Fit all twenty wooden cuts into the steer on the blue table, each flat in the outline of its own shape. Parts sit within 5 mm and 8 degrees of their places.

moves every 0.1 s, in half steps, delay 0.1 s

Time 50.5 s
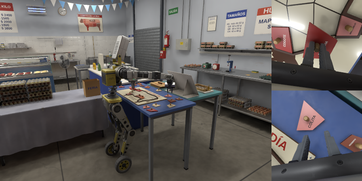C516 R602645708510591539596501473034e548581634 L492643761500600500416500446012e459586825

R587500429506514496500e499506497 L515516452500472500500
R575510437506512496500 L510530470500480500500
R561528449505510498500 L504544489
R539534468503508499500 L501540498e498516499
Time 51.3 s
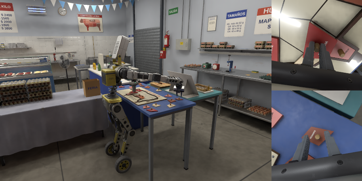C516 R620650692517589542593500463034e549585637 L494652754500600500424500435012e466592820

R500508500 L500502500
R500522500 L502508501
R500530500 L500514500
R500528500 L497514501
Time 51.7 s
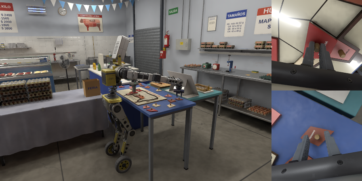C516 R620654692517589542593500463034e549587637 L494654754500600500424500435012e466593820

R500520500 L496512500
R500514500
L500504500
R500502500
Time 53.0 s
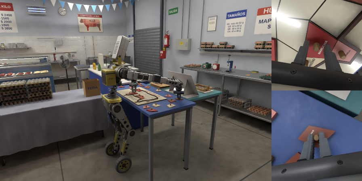C516 R621655692517589542593500463012e549588638 L494653754500600500424500435034e466593820

R446432495500476500500 L513470548498494499500
R427456494500468500500 L520486575498492499500
R416484494502464501500 L525496594499492497500
R412500495501462503500 L529498604497492497500
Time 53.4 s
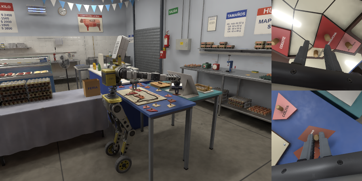C516 R609642691510589544598499480012e544582625 L497646766501600499427500432034e454587827

R411502492499460502500 L528498606497492497500
R411502492499460502500 L527500604497492497500
R411502492502460501500 L527500604499490497500
R412502493502462501500e479492468 L527500604499490497500
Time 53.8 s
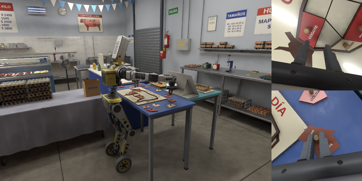C516 R592642690498589545600500505012e540582618 L502646786503600497431500428034e443586831

R412502493499462502500 L527500604497492497500
R412500495499460502500 L529500604498492495500
R412500493499460502500 L529500604500490496500e493492501
R412500493499462502500 L527500604499490497500
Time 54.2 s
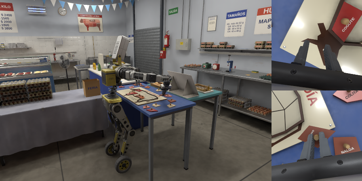C516 R571642689484589542593500536012e534580610 L509646811506600495436500423034e437585832

R413502491499462502500 L527500604499490497500
R412502493500462500500 L527500604500492496500
R412500493502462501500 L530500603498492495500
R412498493501462503500 L529500604498490495500
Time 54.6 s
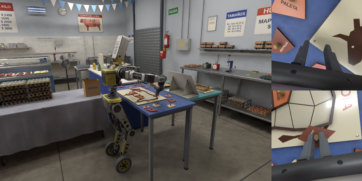C516 R555643687474589537582500558012e531581607 L515646830508599494441500419034e438585832

R413500491499462502500 L529504600499490497500
R413500491500462500500 L524518585501492498500
R413500491500462500500 L518534561501496498500
R414500494499462502500 L508528533501498498500
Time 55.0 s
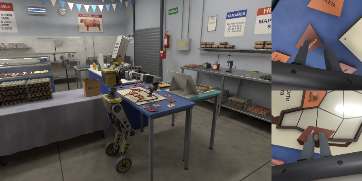C516 R536642686465589528562500578012e528581605 L520647851511599492447499415034e447586829

R415502492499462502500 L504512510
R421510492500466500500
R436522494500472500500
R462536498499482502500
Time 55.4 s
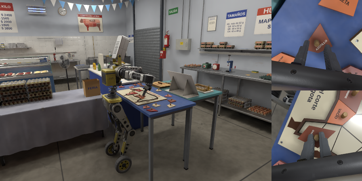C516 R518643684459589518539500592012e528581605 L522651855512599492447500415034e451588828

R486544498
R498532499
hold
hold
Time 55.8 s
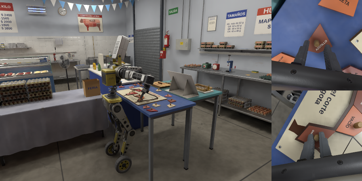C516 R513651684456589514531501595012e530584607 L522651855512599493447500415034e451588828

hold
hold
R500506500 L500514500
R502514501501500498500 L500528500
R500516500 L500532500
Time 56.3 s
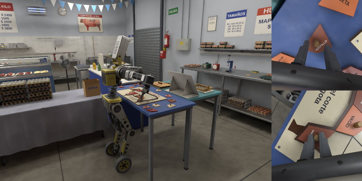C516 R513652684457589514531500595012e530584607 L522653855512599493447500415034e451589828

R498514499 L500526500
R498508499 L500516500
R500504500 L500510500
R500502500
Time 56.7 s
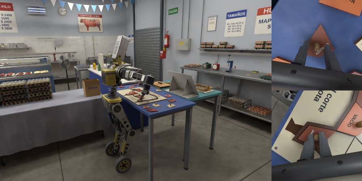C516 R513654684457589514531500595012e530585607 L522657855512599493447500415034e452591827

hold
hold
R500502500502500501522 L500500500500500500466
hold
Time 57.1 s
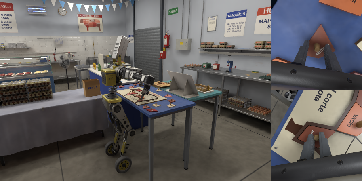C516 R513654684457589514531500595012e530585607 L522658855512599493447500415034e452591827

hold
hold
R500486500 L500486500
R500462500 L500460500
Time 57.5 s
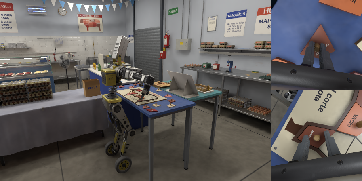C516 R513655684457589515531499595034e530585607 L522658855512599493447500415012e452591827

R511452489499496497500 L496436488
R528462473497490492500 L489426463
R550478456496482488500 L482442437500498500500
R571492440496474483500 L477472413
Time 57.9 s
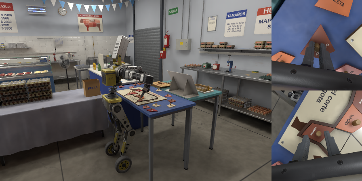C516 R517646680460591512526499596034e526582603 L520645850512599493448501415012e444585830

R582500430495470481500 L473494401
R586502425496470479500 L471502396497498501500
R586502425498470478500 L470502393e465492506
R588504425499470476500 L472502394
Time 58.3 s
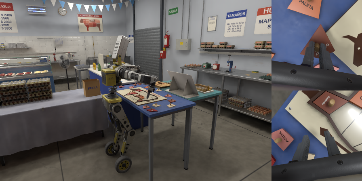C516 R532646667470595503508500600034e521581600 L515643832512599494449501414012e436585832

R579514433500472478500 L472500394500498500500
R562530447500478483500 L471502396
R542534465500486489500 L471502396497498501500
L471502396497498501500
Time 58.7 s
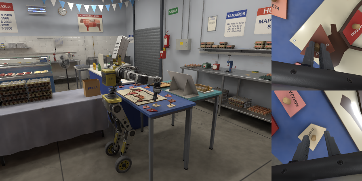C516 R548649653484599499489499599034e516580596 L509643810513599494450501413012e432584833

L473500396
R500500500 L471500396
L473506405499498502500
L480516425
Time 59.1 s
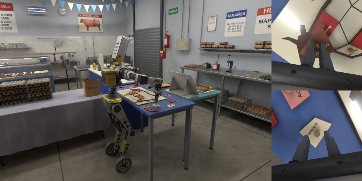C516 R550651651486599498486500599034e516580596 L502643788512599494451501413012e436585832

L487530452498498499500
L494544478e510514496
L498540495
L500520500
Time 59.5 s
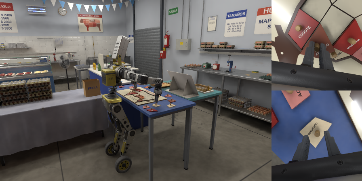C516 R551651651486599498486500599034e516580596 L499650776512599493452500412012e442589831

hold
hold
R499514502500498500500 L502506501
R499528502 L501514503
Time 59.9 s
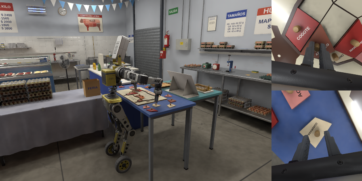C516 R551651651486599498486500599034e516580596 L499652776512599493452500412012e441589831

R500530500 L499516502
R500524500 L499514502502500501500
R500516500
R500510500 L500506500
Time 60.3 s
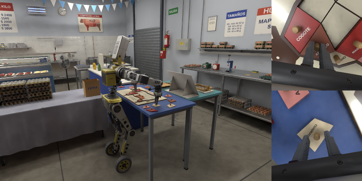C516 R550657651486599498485500599034e517581597 L499655777512599494452500412012e442590830

hold
hold
R500500500
R500500500500500500466 L500502500500500500522
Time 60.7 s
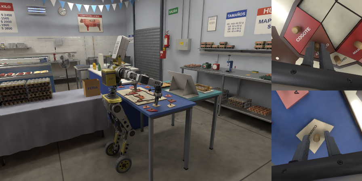C516 R550658651486599498485500599034e517581597 L499655777512599494452500412012e442591830

hold
hold
hold
R500486500 L500486500
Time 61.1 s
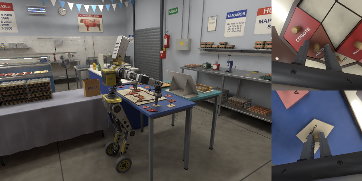C516 R550658651486599498485500599012e517581597 L499655777512599494452500412034e442591830

R500460500 L500462500
R493438512500504500500 L497450514
R480428533500510500500 L489460539501502503500
R467442556500516500500 L483478569500502504500
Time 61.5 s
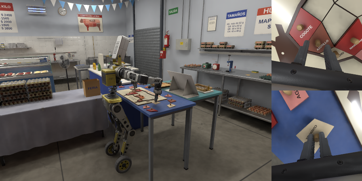C516 R549649653486599498487500599012e516580596 L499648779512599494452501412034e441588831

R452472578500520500500 L480492593502502505500
R444494592500524500500 L476500609504502506500
R442502595500524500500 L474502612504502506500
R443500594501526503500 L474502612503502508500
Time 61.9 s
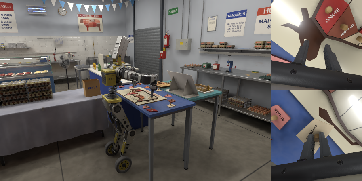C516 R539643670487599500503500600012e522581600 L494646799508600496450500413034e427585833

R443500594501526503500e567508564 L474500612503504508500
R449506583502524501500 L474500612504504506500
R458516567501518498500 L474500612506502507500
R472530543500512500500 L477512601506502507500
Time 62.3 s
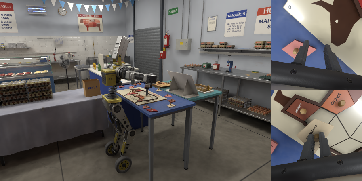C516 R527645690487599503521500598012e538584616 L488646826502600498448500414034e415583832

R488544519 L482530581e494496500
R499540504502502501500 L487532553503502503500
R500520500 L495516524
R501504498
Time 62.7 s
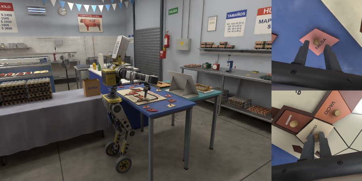C516 R526652692487599504524500597012e540587619 L486651838500600500447500415034e415583832

hold
hold
R500508500 L501514498
R500514500 L501528498
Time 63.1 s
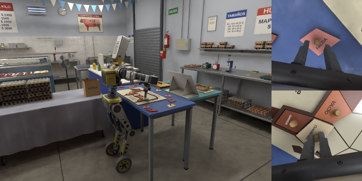C516 R526652692487599504524500597012e540587619 L486651838500600500447500415034e415583832

R499516497 L500532500
R497512497 L500524500
R497508497 L500516500
R498504499 L500510500
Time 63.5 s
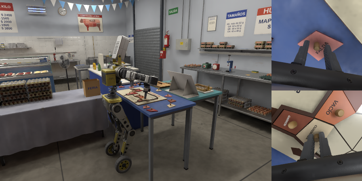C516 R525655692487599504524500597012e540588619 L486658838500600500447500415034e416585832

R500502500
hold
R500502500500500500522 L500500500501500498466
hold
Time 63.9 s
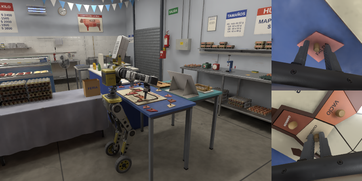C516 R525655692486599503524500597024e540588619 L486658838500600500447500415022e416585832

hold
hold
R500496500 L502494501
R500474500 L500472500
R501452496 L501448496
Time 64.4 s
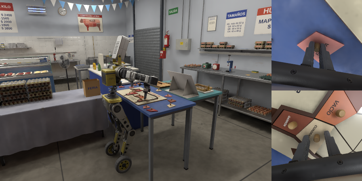C516 R525655692486599503524500597034e540588619 L486658838501600501447501415012e416585832

R503454475 L503432475
R508470449499498497500 L509432452499500502500
R513486419500498496500 L513456425499502502500
R517496399498500495500 L516484407
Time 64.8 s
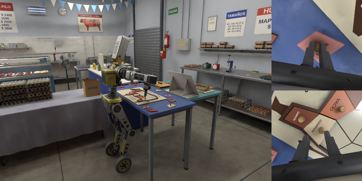C516 R526647686487599503523500597034e536585613 L486645833501600501447501415012e414582832

R519502389498500495500 L517498399500502500500
R519502389499498493500 L518500397500504500500
R519500389499498493500e378476438 L518502397e551500503
R519500389498498495500e384478456 L518502397497502501500
